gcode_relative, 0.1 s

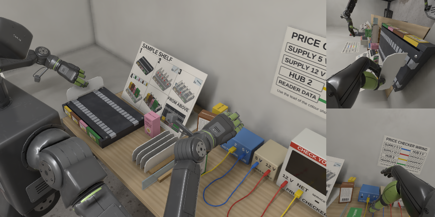R 482 -368 263, 64 26 -73, 76 -35 54, 96, tips 15 -12 123, 21 106 124, 4 106 125, -13 107 122, -28 104 102. L 530 363 115, 69 -19 -70, 22 97 -5, 0, tips 15 -40 124, 24 -53 125, 7 -53 125, -10 -43 56, -22 -42 51. Base. Camera -190 -676 887, 63 49 -61, 62 -79 0

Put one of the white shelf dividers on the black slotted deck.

T2 G91 G1 X0.0 Y0.0 Z-0.7
